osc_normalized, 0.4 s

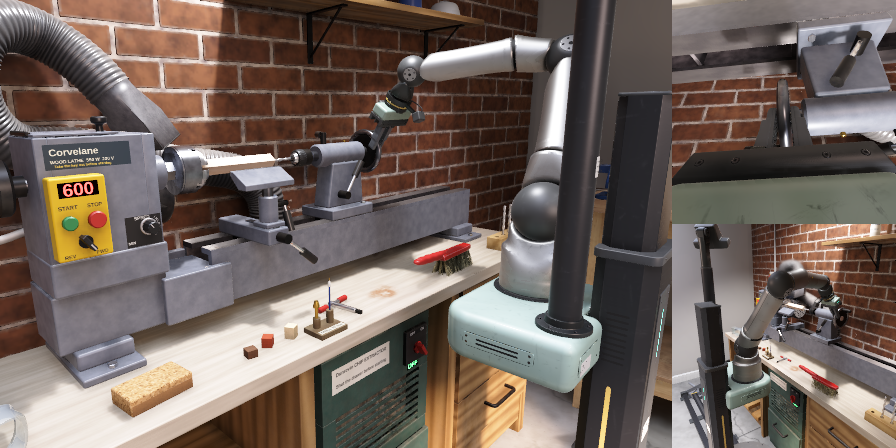R 553 -111 357, 54 -2 -84, 3 100 -1, 16. Base. Camera -320 955 451, 68 -70 -23, -72 -69 -1

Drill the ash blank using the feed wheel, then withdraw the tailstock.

[0.000, 0.003, 0.000, 0.000, 0.000, 0.000, 1.00, 0.000, 0.000, 0.000]
